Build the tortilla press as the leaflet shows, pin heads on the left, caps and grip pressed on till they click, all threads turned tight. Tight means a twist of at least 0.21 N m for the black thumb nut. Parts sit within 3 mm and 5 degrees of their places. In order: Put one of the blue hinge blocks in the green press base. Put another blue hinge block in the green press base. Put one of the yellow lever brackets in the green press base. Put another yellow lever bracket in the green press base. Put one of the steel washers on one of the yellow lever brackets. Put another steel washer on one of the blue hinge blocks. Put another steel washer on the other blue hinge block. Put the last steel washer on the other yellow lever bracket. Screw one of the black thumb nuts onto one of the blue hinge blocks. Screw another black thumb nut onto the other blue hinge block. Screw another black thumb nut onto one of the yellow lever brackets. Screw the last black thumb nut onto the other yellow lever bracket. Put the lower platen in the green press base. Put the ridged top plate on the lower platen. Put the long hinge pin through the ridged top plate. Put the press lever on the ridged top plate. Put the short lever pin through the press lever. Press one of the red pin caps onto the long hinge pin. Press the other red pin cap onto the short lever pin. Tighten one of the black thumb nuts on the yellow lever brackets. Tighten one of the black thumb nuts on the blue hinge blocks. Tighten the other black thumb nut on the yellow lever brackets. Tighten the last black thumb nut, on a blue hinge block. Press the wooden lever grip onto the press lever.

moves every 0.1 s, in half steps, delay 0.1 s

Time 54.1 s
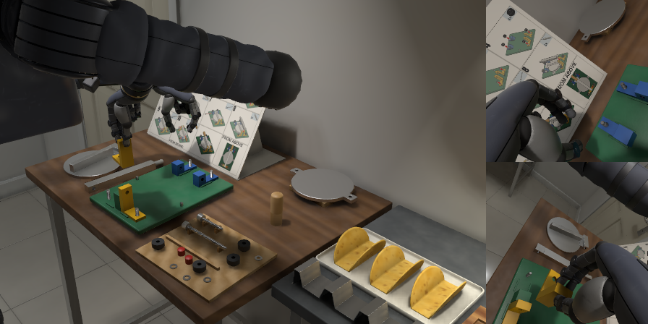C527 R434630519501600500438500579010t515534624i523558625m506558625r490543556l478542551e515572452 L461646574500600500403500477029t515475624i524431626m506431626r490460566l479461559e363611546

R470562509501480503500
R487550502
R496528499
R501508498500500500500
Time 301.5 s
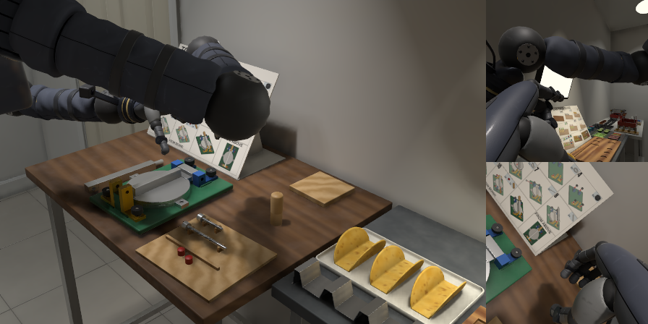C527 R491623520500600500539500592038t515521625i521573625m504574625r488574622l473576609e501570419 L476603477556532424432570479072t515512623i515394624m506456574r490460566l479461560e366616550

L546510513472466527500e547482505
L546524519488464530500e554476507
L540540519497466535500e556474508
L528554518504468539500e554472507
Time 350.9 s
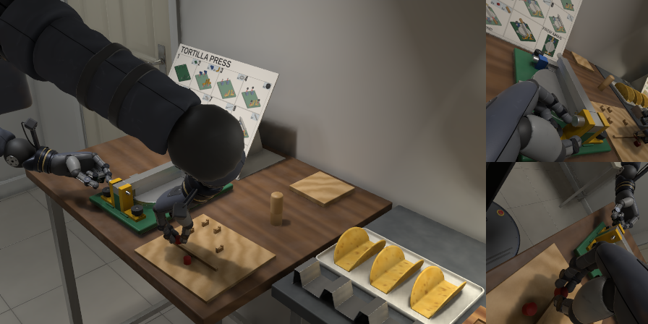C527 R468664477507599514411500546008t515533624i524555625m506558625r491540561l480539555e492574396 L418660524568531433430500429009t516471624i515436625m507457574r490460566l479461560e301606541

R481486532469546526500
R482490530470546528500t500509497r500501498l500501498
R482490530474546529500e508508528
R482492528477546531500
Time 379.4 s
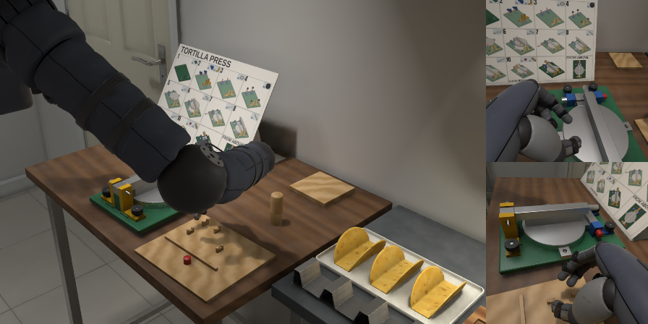C527 R478660494455589491479500598026t515526625i524567626m506567626r490540566l479539560e485592406 L425637541552575459439500421009t515471624i515436626m507457574r490460566l479461560e313618509

R488496448511460466500 L480526464481508475500e439464520
R490498448515458467500 L481530467479508474500
R489502450517458468500 L486534466477508474500
R490504453518460470500 L487536468479506474500
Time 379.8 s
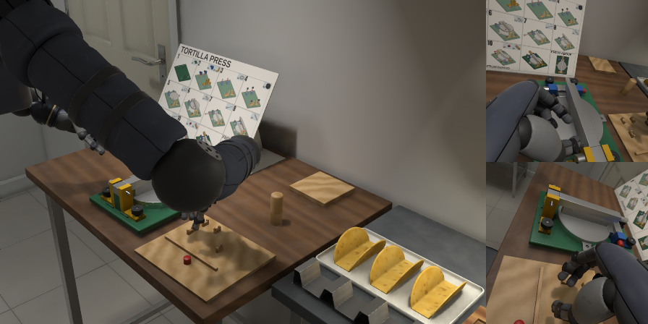C527 R476659483481598490451500587026t515526625i524567626m506567626r490540566l479539560e486586397 L421642532562557446434500425009t515471624i515436626m507457574r490460566l479461560e301611514

R492504460518468478500 L488536477482504479500
R493504468514474483500 L493532483486504485500
R495504475513478485500 L494532487489502488500e527460656
R495508475513478485500 L492536493489502490500e545464634
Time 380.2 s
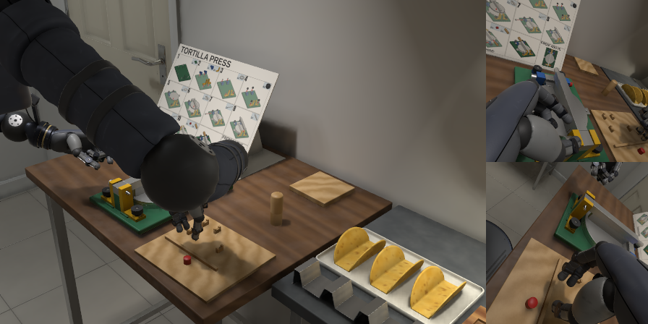C527 R475660475500600500432500573026t515526625i524567626m506567626r490540566l479539560e484581389 L420649526566541438431501427009t515471624i515436626m507457574r490460566l479461560e296603538

R497510470518474485500 L490544492489504490500e552482593
R494512467520472485500 L492544487489504490500
R494516473516476489500 L494536487
R497516482511484491500 L499524491497502497500
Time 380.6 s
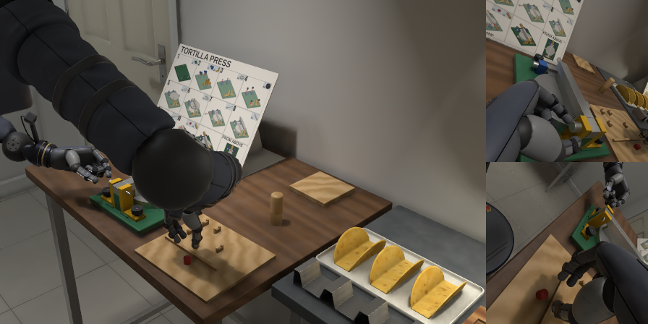C527 R474663470509599513419499559026t515526625i524567626m506567626r490540566l479539560e483577384 L418657525568532434430500428009t515471624i515436626m507457574r490460566l479461560e306599559

L501512496
hold
hold
hold
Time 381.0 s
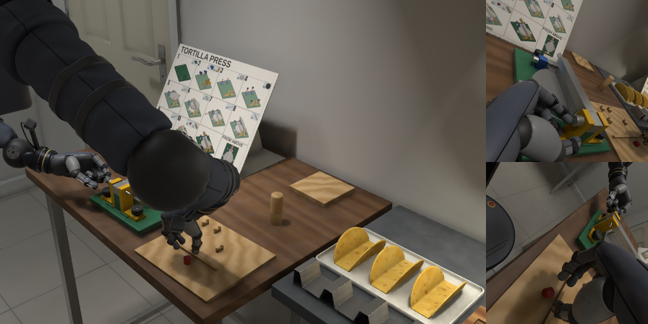C527 R475664468511598517417500555026t515526625i524567626m506567626r490540566l479539560e482576383 L418660524568530433430500429009t515471624i515436626m507457574r490460566l479461560e308600559

R497514501 L498500499
R497530501
R499536502
R501532503
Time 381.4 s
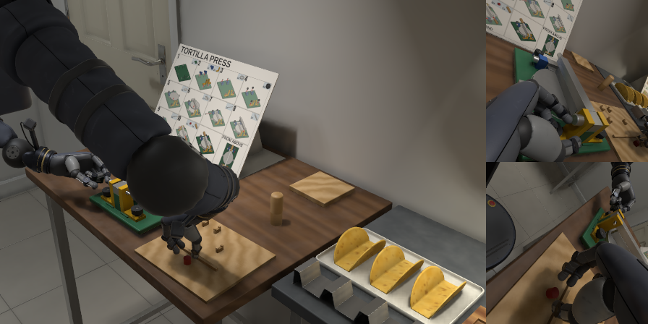C527 R474669469511598517417500555026t515526625i524567626m506567626r490540566l479539560e481579384 L418660524568531433430500429009t515471624i515436626m507457574r490460566l479461560e308600559

R500520500
hold
hold
hold
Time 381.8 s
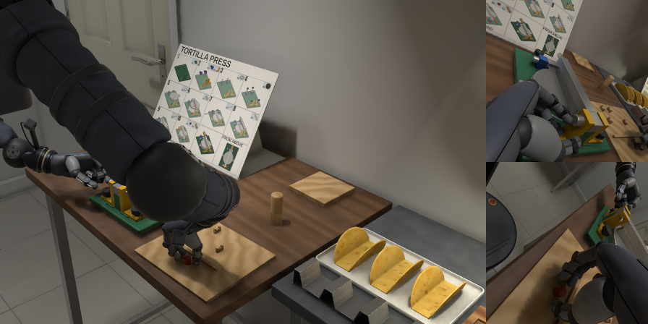C527 R474672469511598517417500555026t515526625i524567626m506567626r490540566l479539560e481582385 L418660524568531433430500429009t515471624i515436626m507457574r490460566l479461560e308600559

Rt500505500i500495500m500495500
Rt500506500i500494500m500494500
Rt500506500i500494500m500494500
Rt500505500i500494500m500494500
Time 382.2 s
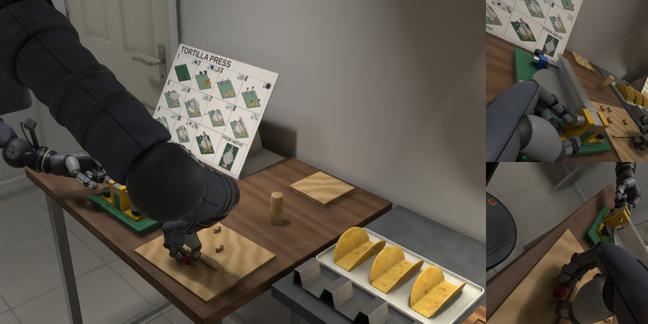C527 R474672469511598517417500555017t515530625i524563626m506563626r490540566l479539560e481581385 L418660524568531433430500429009t515471624i515436626m507457574r490460566l479461560e308600559

Rt500505500i500494500m500494500
Rt500505500i500494500m500494500
Rt500501499i499499499m500493499
Rt500507498i499496499m500497498l500500499
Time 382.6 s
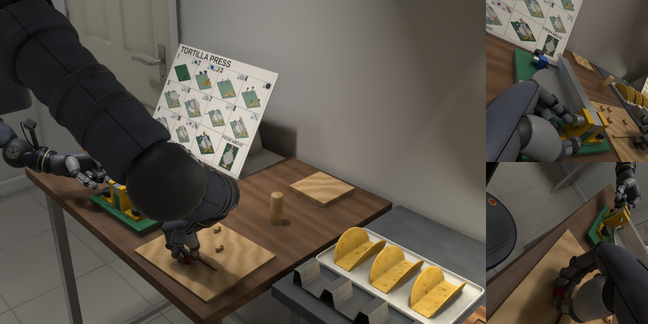C527 R474672469511598517417500555010t515533625i525558626m506557627r490540566l479539560e481581385 L418660524568531433430500429009t515471624i515436626m507457574r490460566l479461560e308600559

R500502500t501513496i498494498m500496497r500500497l500500498
Rt501514496l501500497
R499496502t501512496r500500497
R496470505r500500497l501501497
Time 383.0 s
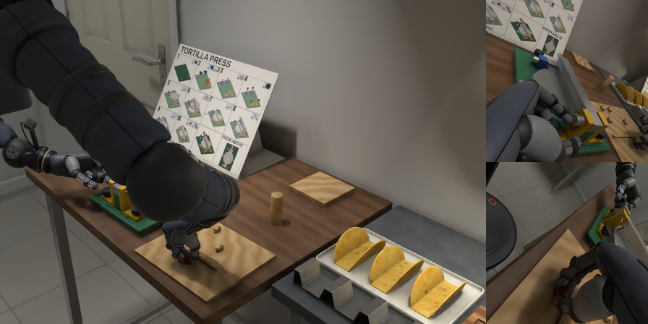C527 R474672469511598517417500555008t515534625i524558626m507557626r490540564l479539558e481582385 L418660524568531433430500429009t515471624i515436626m507457574r490460566l479461560e308600559

R492446510495506503500m499495498r500500497
R487450521483522513500i499493497r500500497l500500498
R481466532474538523500r500500497l500500498
R477478539469544530500t502512496l500500498e512520533
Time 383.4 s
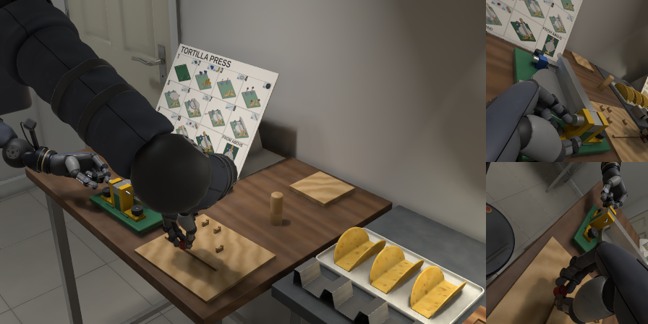C527 R472663472506599508423499564008t515535624i524558626m506557626r490540560l479539555e482578385 L418660524568531433430500429009t515471624i515436626m507457574r490460566l479461560e308600559

R477484539470546532500r500501497l500501498e512520535
R477488539474546536500m500495497l500501498
R476490536477546537500t502512496
R476492536481546538500r499501499l500501499
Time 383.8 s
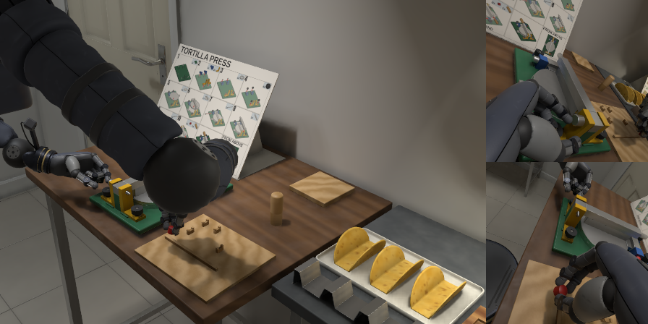C527 R466660479481598489449499586007t515535624i524558626m506556625r490541557l479540552e484583391 L418660524568531433430500429009t515471624i515436626m507457574r490460566l479461560e308600559

R476494534483546541500t501513496i498492497m500495498l500501499
R476496534486546542500r499501499
R477498532491546541500
R477500531495546542500t502514496r500502499
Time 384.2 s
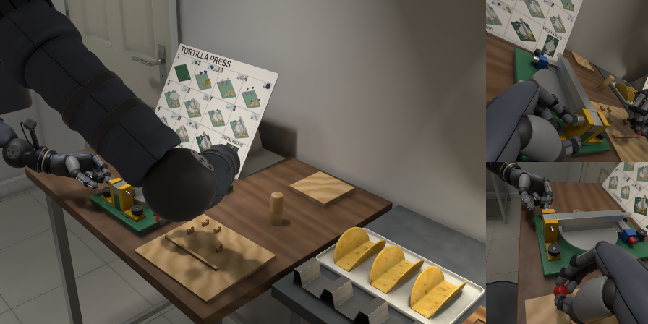C527 R460658487449585491481500598007t515535624i524558625m506557625r490542556l478541551e483588395 L418660524568531433430500429009t515471624i515436626m507457574r490460566l479461560e308600559

R476500530498546544500
R474502529503546543500m500494497
R474504529505546542500
R472504527510546541500
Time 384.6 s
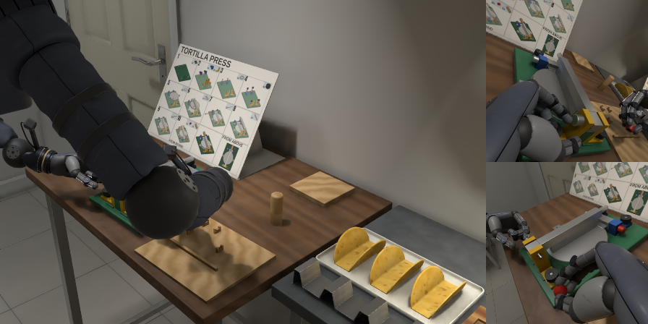C527 R453657494424564512515500599007t515535624i524558625m506557625r490543556l478541551e477594394 L418660524568531433430500429009t515471624i515436626m507457574r490460566l479461560e308600559

R472504527514546540500
R470508526517546539500
R470510526519546538500
R472510520520544534500
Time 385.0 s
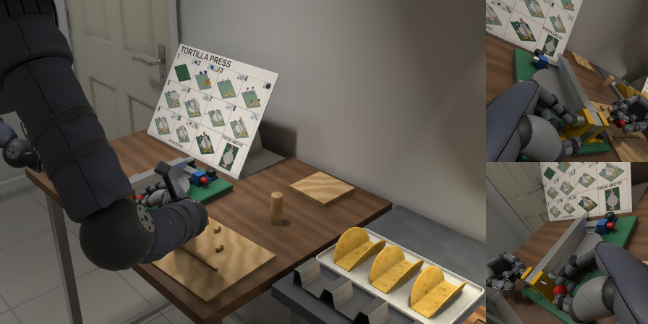C527 R447658501419537545548499588007t515535624i524558625m506556625r490543556l478541551e462604390 L418660524568531433430500429009t515471624i515436626m507457574r490460566l479461560e308600559

R475512517520538530500
R480514515517528520500
R488514511513520513500e424528519
R494508506506510506500e456516513
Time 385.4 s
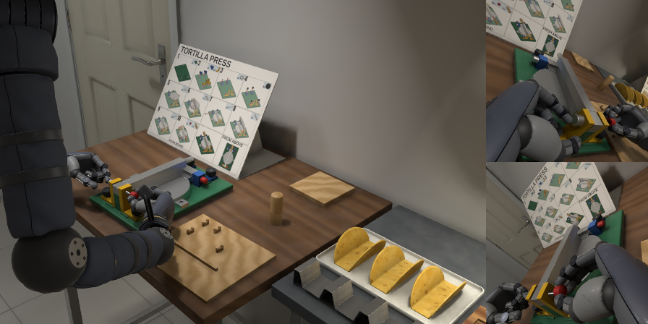C527 R443659506428515568569500573007t515535624i524558625m506556625r490543556l478541551e439614391 L417660524568531433430500429009t515471624i515436626m507457574r490460566l479461560e308600559

Re484506505
hold
hold
R500502500499494502500 L503500499502500501500
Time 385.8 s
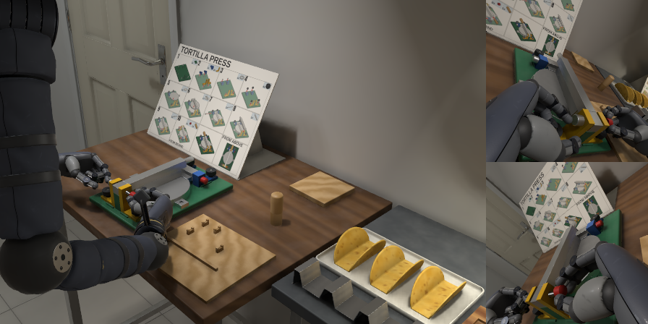C527 R443660506430512570570500571007t515535624i524558625m506556625r490543556l478541551e433616393 L418660524568531433430500429009t515471624i515436626m507457574r490460566l479461560e308600559

R499502502501488503500 L505500497
R499502504 L505500497
R496502505 L506500496
R494500504 L506500496
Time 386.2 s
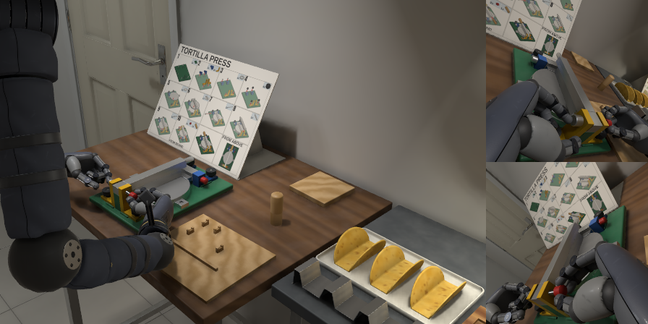C527 R442660507426511566567500575007t515535624i524558625m506556625r490543556l478541551e436617394 L419660524568531433430500429009t515471624i515436626m507457574r490460566l479461560e308601559

R494498504 L504500495
R494498504
R494500504 L504500493
R493502508
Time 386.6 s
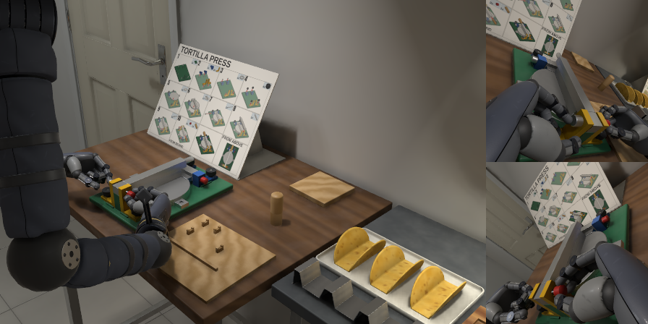C527 R441660508426511566567500575007t515535624i524558625m506556625r490543556l478541551e435617395 L419660524568531434430501428009t515471624i515436626m507457574r490460566l479461560e308601558

R491500510t502515495i498491497m500495498 L504500493i500499499
L505500491
hold
R497500503 Li500498501
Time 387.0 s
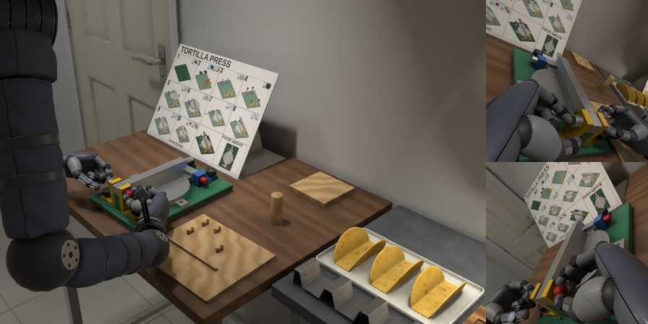C527 R440660509426511566567500574007t515535624i524558625m506556625r490543556l478541551e434617396 L419660524568532434430501428009t515471624i515436624m507457574r490460566l479461560e308601558

hold
Rt502511497i499494498m500497499
Rt501504499i500498499m500499500
Rt500499500i500501500m500501500
Rt500498500i500502500m500502500
Rt500497500i499504500m500504500
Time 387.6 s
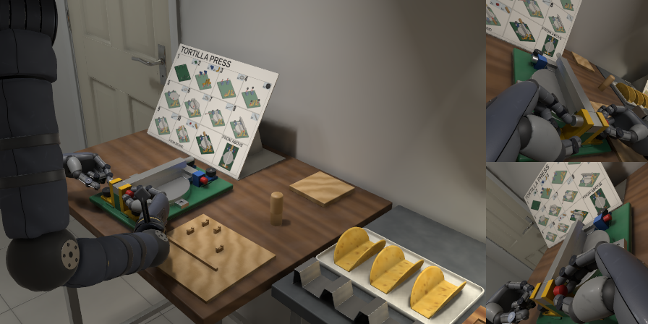C527 R440660509426511566567500575009t515534625i525558625m506557625r490543556l478541551e434617396 L419660524568532434430501428009t515471624i515436625m507457574r490460566l479461560e308601558

Rt500496500i500504500m500505500
Rt500496500i500506500m500506500r500498504l500500503
Rt500498499i500506500r500499503l500499503 Li499498501
Ri500506500r500498507l501498506
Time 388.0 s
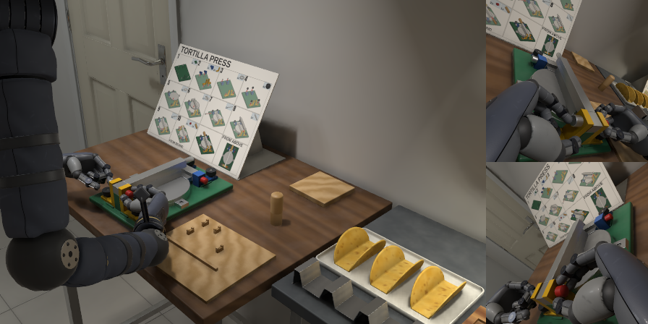C527 R439660509426511566567500575017t515529625i524561625m506562625r490543556l478541551e434618396 L419660524568531434430501428009t515471624i515436625m507457574r490460566l479461560e308602558

Ri500501500r500499504l500499503
Ri500499500r500500504l500500503
R506500494r500500502l500500502 L504500493
R510500489r500500502 L504500495
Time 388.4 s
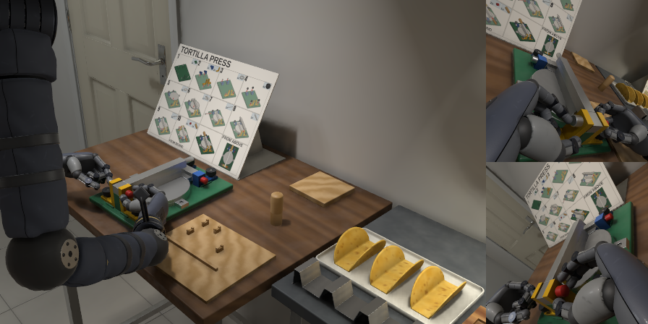C527 R439660510426511566567500575021t515529624i524566625m507564625r490541563l478540557e434618396 L419660524568531434430501428009t515471624i515436625m507457574r490460566l479461560e308602558

R515500486r500500502 Li500497501
R515500486r500500502l501500501
R511500485r500499501 L503500497
R504496487500502500500r500499501
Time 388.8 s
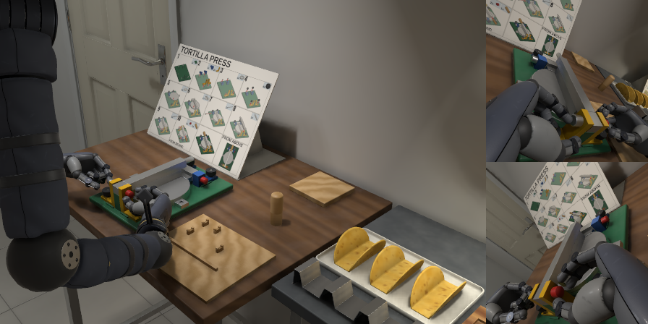C527 R441660507426511566567500575020t515529624i524565625m507564625r490541565l478540558e435617395 L419660524568531434430500428009t515471624i515436626m507457574r490460566l479461560e308601558

R495492488498504499500l500499501
R489490488497506497500 L501498496
R489492490 Li499498500
R490494492498504499500
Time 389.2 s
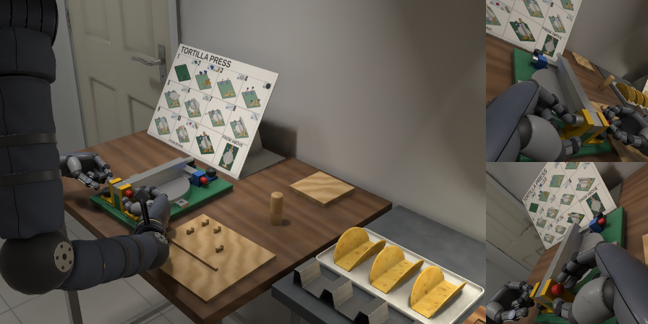C527 R441659505428513568569500573020t515529624i524565625m507564625r490540566l479539560e433615391 L419660524568531434430500429010t515471624i515435626m507457574r490460566l479461560e308601558

L503500497
hold
Li500500499
hold
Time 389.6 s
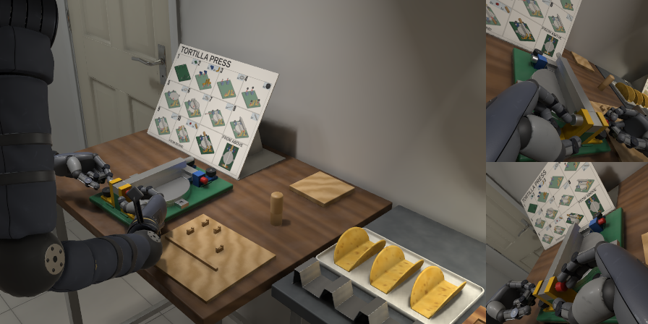C527 R440658504429514569570501571020t515529624i524565625m507564625r490540566l478539560e432614389 L419660524568531434430500429010t515471624i515435626m507457574r490460566l479461560e308601558

hold
R497498503501500498500 L504500495
R494498506 L507500492i500501500
R491500510 L508498490i500501501
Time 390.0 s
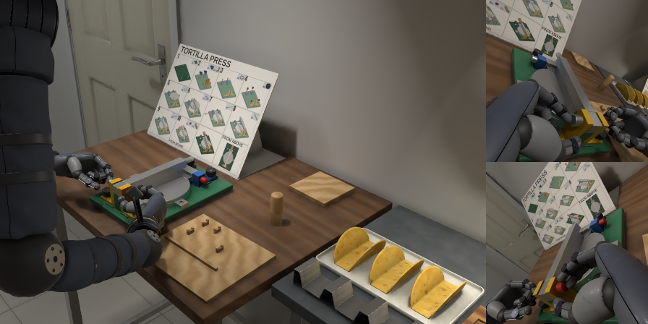C527 R439658504429514569570500571020t515529624i524565625m506564625r490540566l478539560e431615390 L419660524568531434430500428010t515471624i515435625m507457574r490460566l479461560e308601558

R491500510m500501501 L509498486
R491500508502500501500t500500501m500503503 L509498486498502499500
Rm500505504
Rm500507504
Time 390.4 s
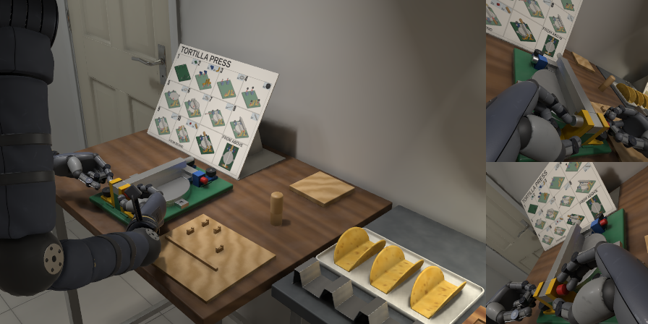C527 R439658506430514570571500571018t515529624i524565625m506560622r490540566l478539560e431615390 L419660524568531434431500428009t515471624i515436625m507457574r490460566l479461560e308602558

Rm500508505
Rm500509506 L509498484
R489500507m500510506 L512498483
R487502513m500511506 L513498479i500499501
